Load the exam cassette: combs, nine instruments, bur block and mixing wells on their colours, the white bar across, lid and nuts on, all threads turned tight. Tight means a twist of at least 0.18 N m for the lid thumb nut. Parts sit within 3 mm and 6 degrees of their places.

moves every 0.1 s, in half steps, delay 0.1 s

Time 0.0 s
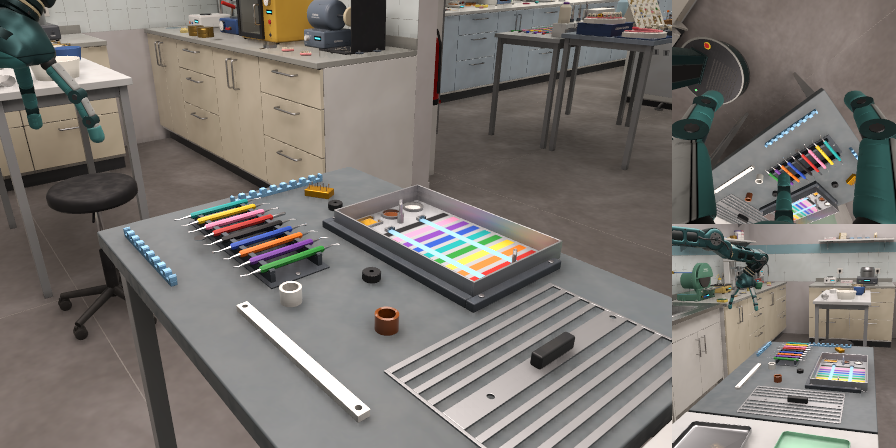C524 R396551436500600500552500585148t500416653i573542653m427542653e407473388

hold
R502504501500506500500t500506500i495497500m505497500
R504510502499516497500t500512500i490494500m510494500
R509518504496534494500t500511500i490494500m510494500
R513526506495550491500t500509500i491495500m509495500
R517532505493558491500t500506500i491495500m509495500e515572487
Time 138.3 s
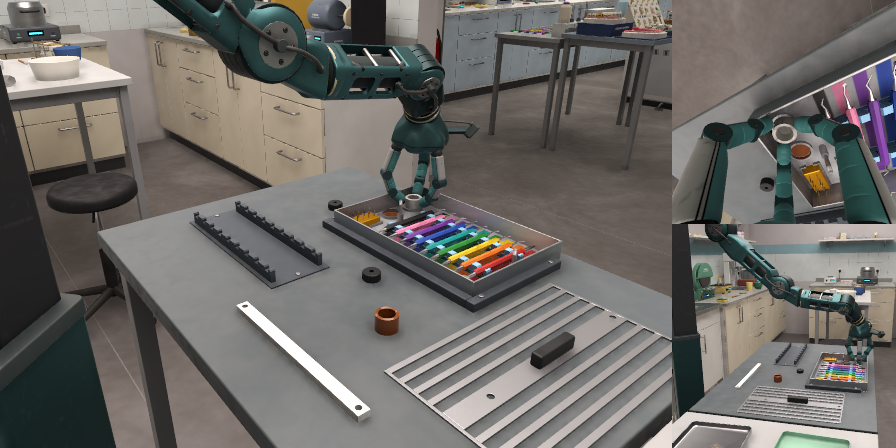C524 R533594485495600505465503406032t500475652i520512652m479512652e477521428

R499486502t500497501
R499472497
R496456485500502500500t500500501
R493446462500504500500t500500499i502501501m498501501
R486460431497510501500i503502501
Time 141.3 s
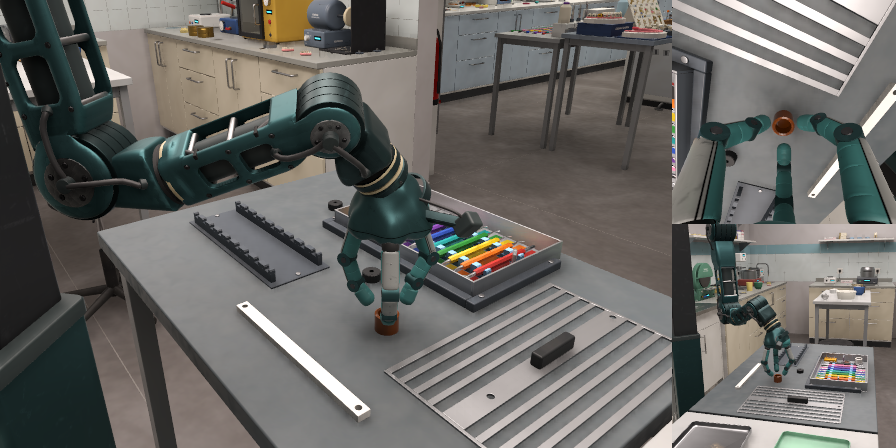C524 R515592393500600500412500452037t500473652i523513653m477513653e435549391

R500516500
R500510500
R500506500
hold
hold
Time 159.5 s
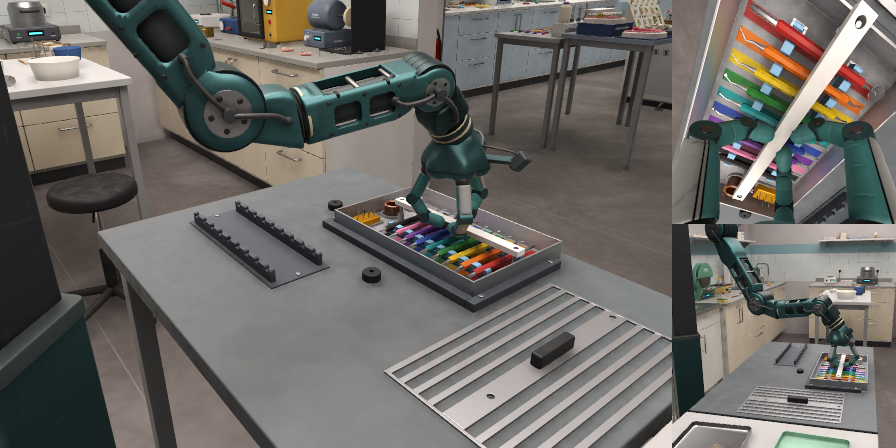C524 R542593445500600500421500439019t500480635i515508635m485508635e467536409

R499502502
hold
R500502500
hold
hold
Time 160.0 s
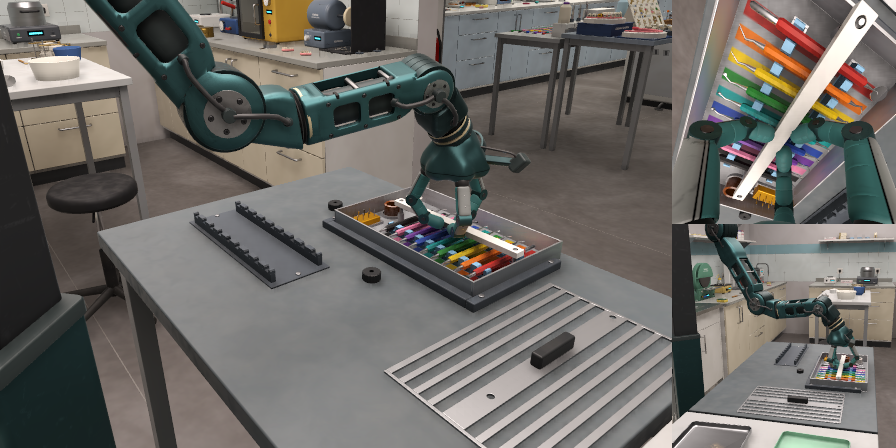C524 R542594445500600500421500439019t500480635i515508635m485508635e467536409

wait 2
R499500502
R499504502
R500508500
R500510500
R500510500
R500508500
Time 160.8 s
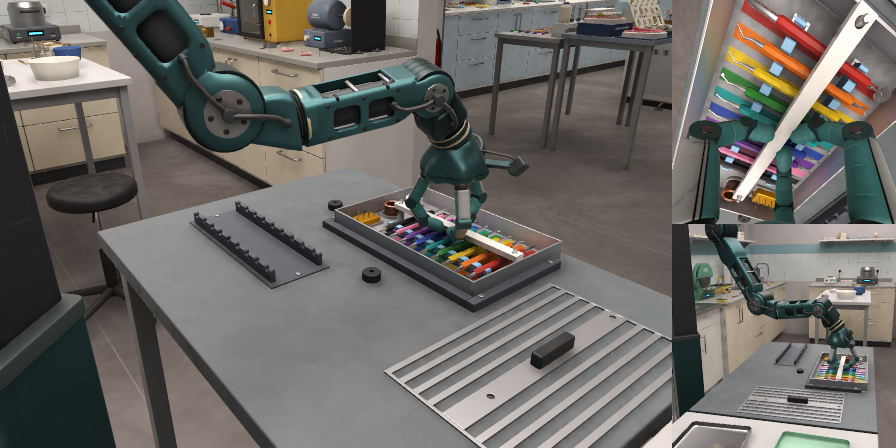C524 R542595445500600500421500439019t500480635i515508635m485508635e467536409

R500504500
hold
hold
Rt500502499i498499499m502499499
Rt500501500i499500500m501500500
Rt500499500i501501500m499501500
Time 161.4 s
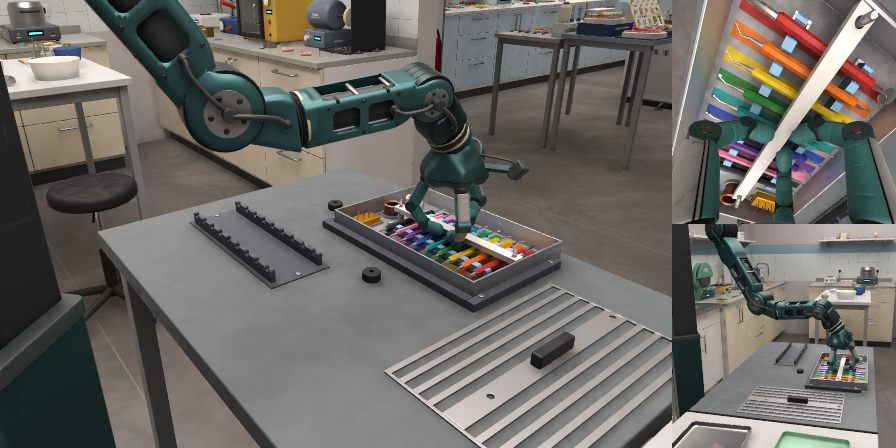C524 R542596445500600500421500439020t500479636i515509635m485509635e467536409

Rt500498500i502501500m498501500
Rt500498500i502501500m498501500
R500500500t500497500i503502500m497502500
Rt500495500i506504501m493504501
Rt500496500i506504501
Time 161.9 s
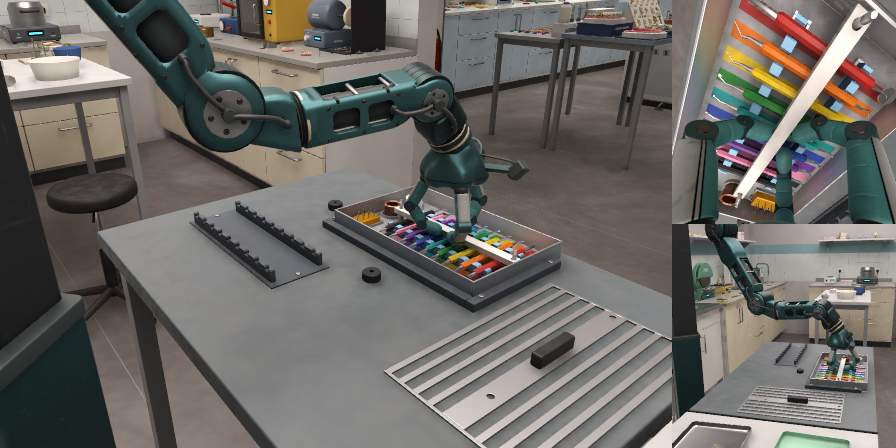C524 R542596445500600500421500439028t500475636i518511635m481511636e467536409

hold
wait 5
Ri501500500
hold
R500492500
R500480500
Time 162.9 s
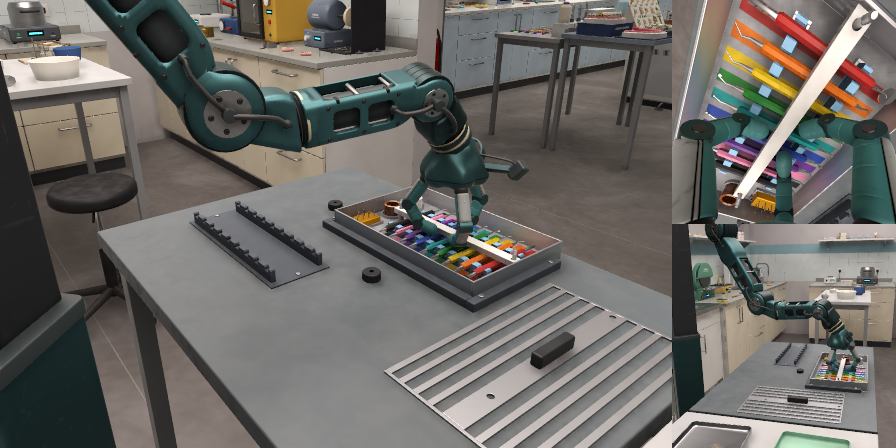C524 R542596445500600500421500439038t500472636i524514636m477513636e467536409

R500460500
R498440499
R500436500
R500450500
R500470500
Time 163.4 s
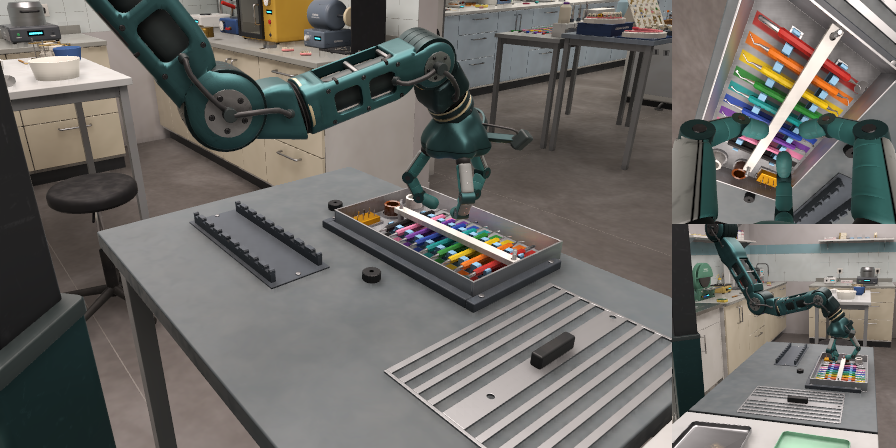C524 R542583445501600500421500439038t500473636i524514637m477513636e468536410

R500486500
hold
hold
hold
B501500495
B504500481
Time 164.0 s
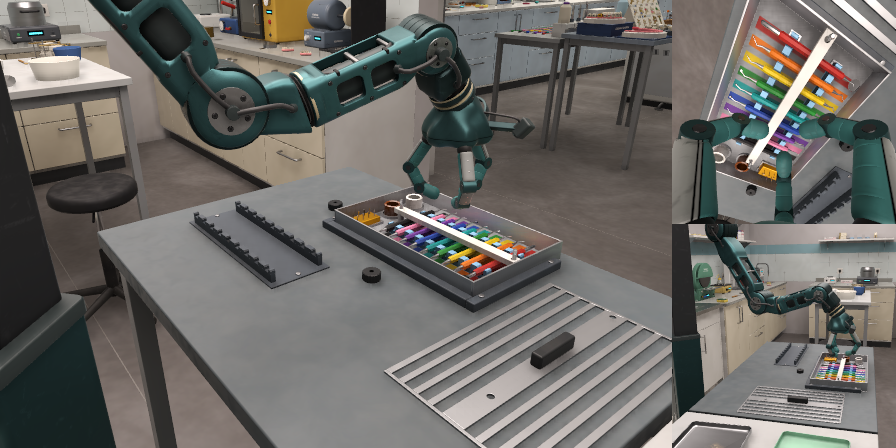C524 R542581445500600500420500439038t500473636i524514637m477513636e468536410

R501500498 B509500462
R503502499 B512499446
B514499440
R502502501 B513499444
B510500458
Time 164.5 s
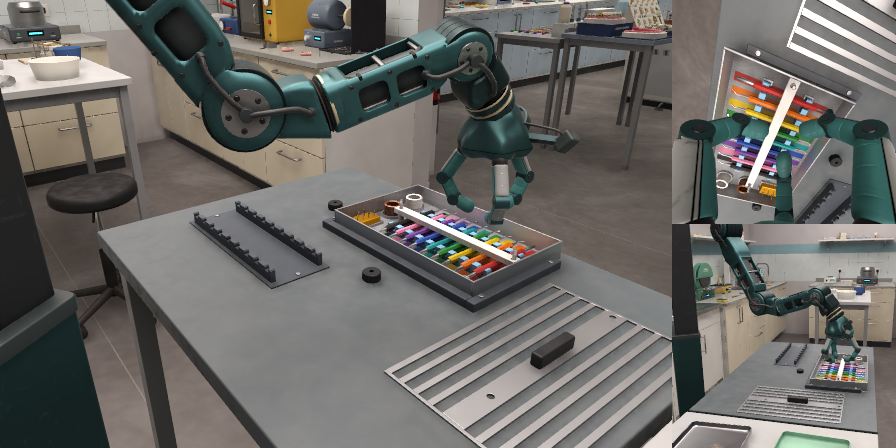C524 R555581428500600500411500454038t500473636i524514637m477513636e476536407

B505500476
R496498498
R496498500
hold
hold
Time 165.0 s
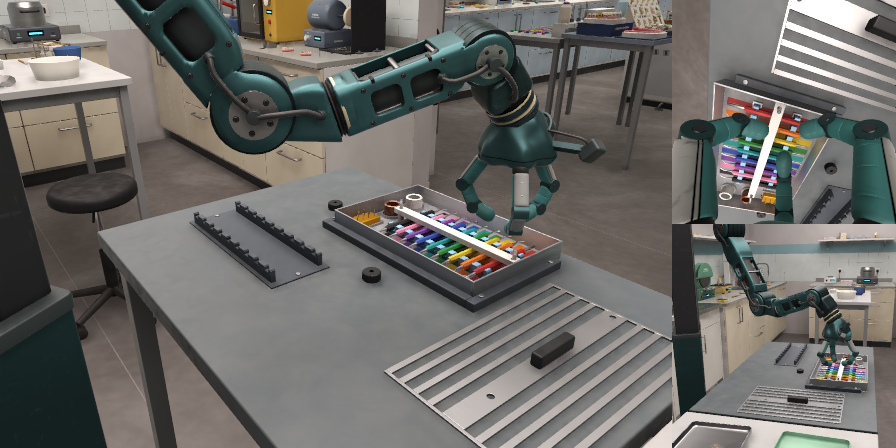C524 R557581424500600500409500458038t500473636i524514637m477513636e477536405

hold
hold
hold
hold
R500496491500496500500
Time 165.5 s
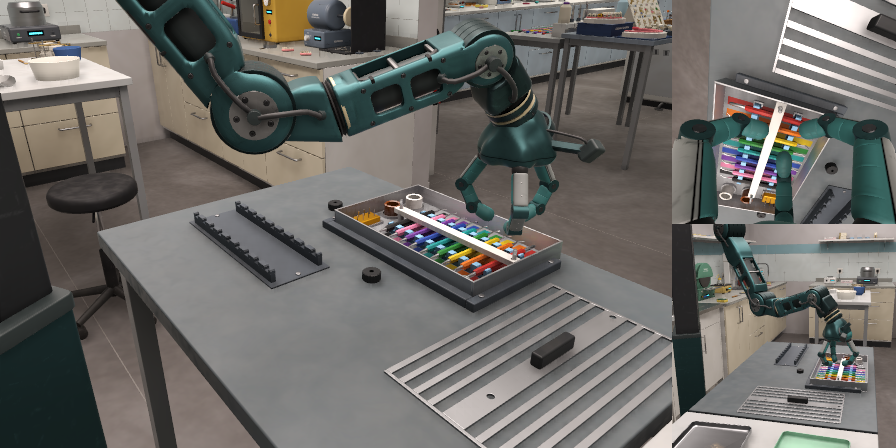C524 R557581424500600500409500458038t500473636i524514637m477513636e477536406

R500494480500490500500t500503500i498499500m502499500
R500494459500480500500t500502500i498499499m502499499
R499496436500472500500t500504499i495497498m505497498
R500498415500462500500t500499500i499500500m501500500
R501498402500456500500t500501499i497498499m503499499
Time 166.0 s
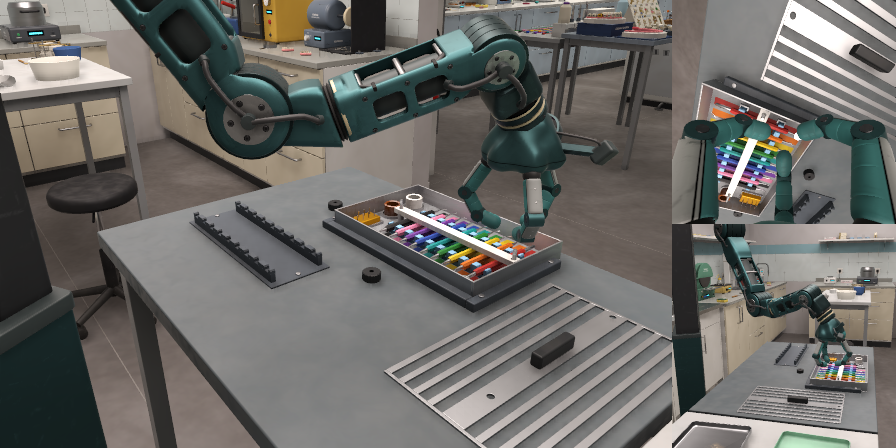C524 R557580412500600500420500441031t500476635i520512635m480511635e478536399

R502500396500454500500t500500501i501500501m499501501
R502500396500454500500t500501500i499499500m501499500
R502500400500454500500t500500501i501501501m499501501
R502504405500456500500
R501516422500464500500
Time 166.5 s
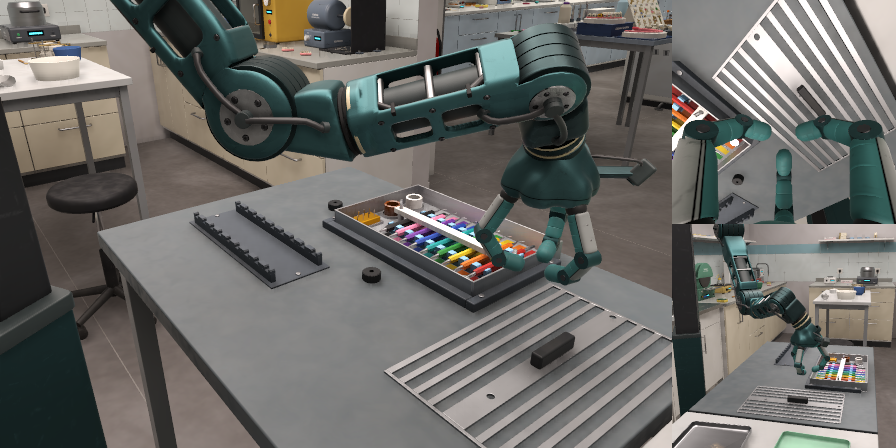C524 R557581385501600500450501414031t500475636i520512636m480512636e484530385

R501528444500474500500
R500542470497484501500
R501548487
R499544497
R501530498
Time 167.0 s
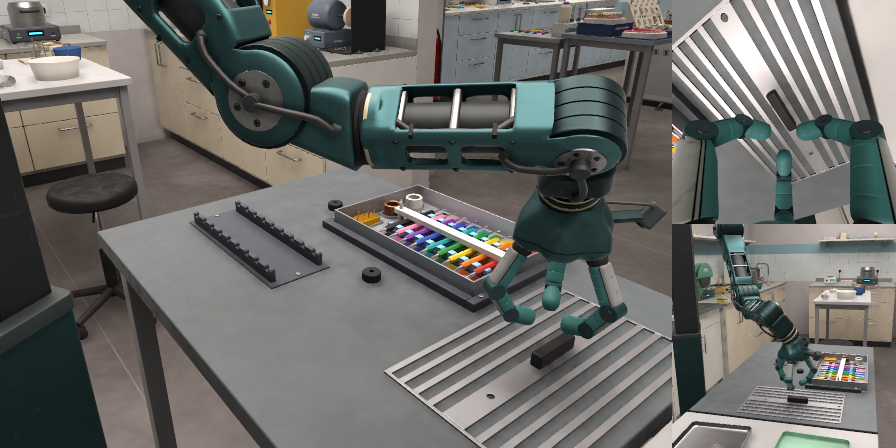C524 R557591377500600500462500408032t500475636i521512636m479512636e487526381

R500516500
hold
hold
hold
R501512503500498500500
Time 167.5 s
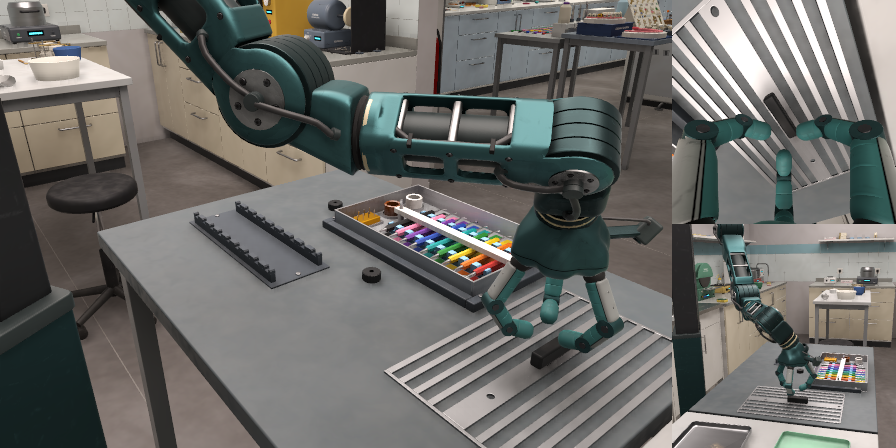C524 R557593377500600499461500408032t500475636i521512636m479512636e487526380

R502522505502498501500
R502522505
R499518502
R498520499
R500522500
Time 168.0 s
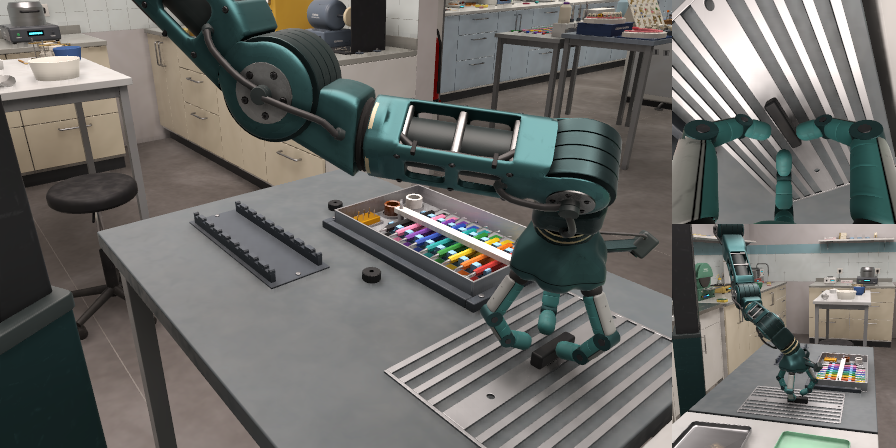C524 R557598378500600500462500407032t500475636i521512636m479512636e489525380

R500518500
R500512500
R500506500
hold
hold
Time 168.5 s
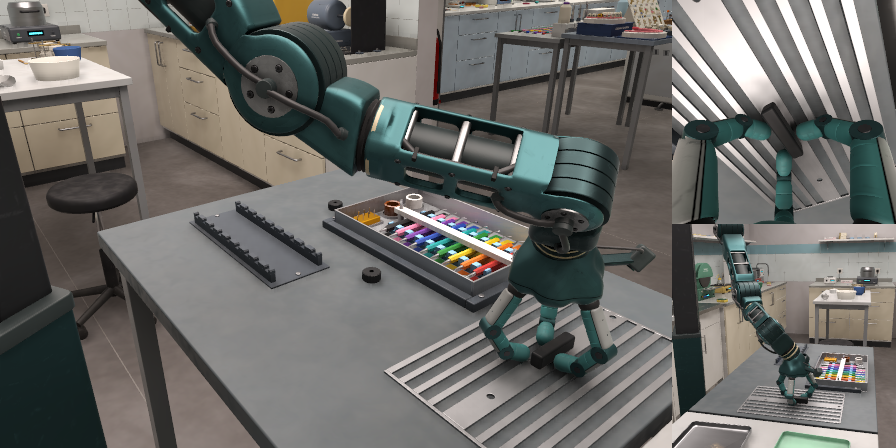C524 R557601378500600500462500407031t500476636i521512636m480512636e490523380

Rt500503500i498499500m502499500
Rt500505500i496498500m504498500
R500502500t500505500
Rt500504500i496498500m504498500
R500500500t500503500i496498500m504498500
Rt500503500i501500500m504498500
Rt500504500m504498500
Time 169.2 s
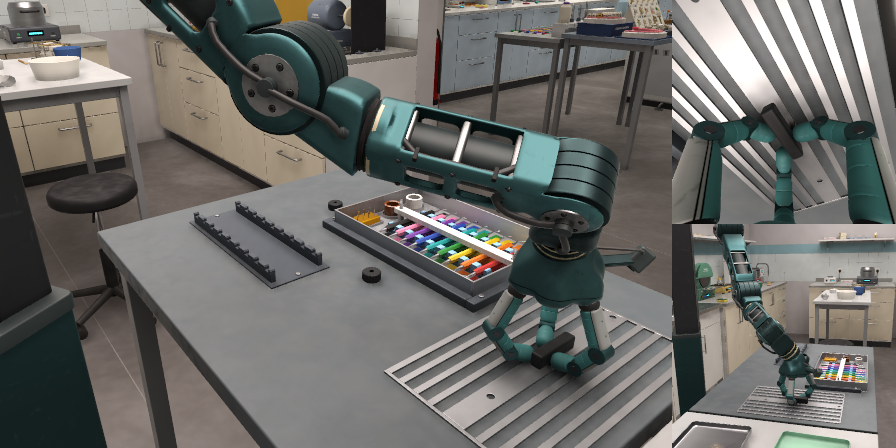C524 R557601378500600500462500407021t500482637i517510637m484509637e490523380

Rt500500499i497498498m502499499
Rt500501498i492496496m504498497
Rt500502497m505497496
Rt500503498i492495496
Rm506497496
hold
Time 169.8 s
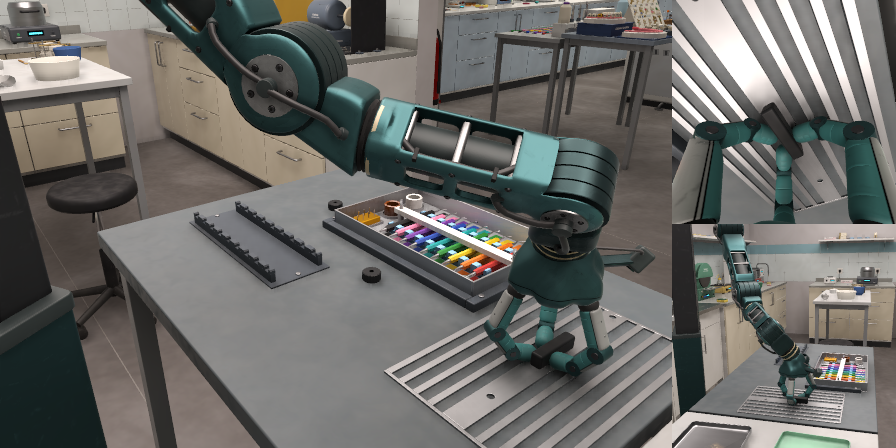C524 R557601378500600500462500407017t500484635i517510636m487508636e490523380

hold
R500488500
R500474500
R498452499
R494434499501504498500
R479432498500516500500t500503499i491495495
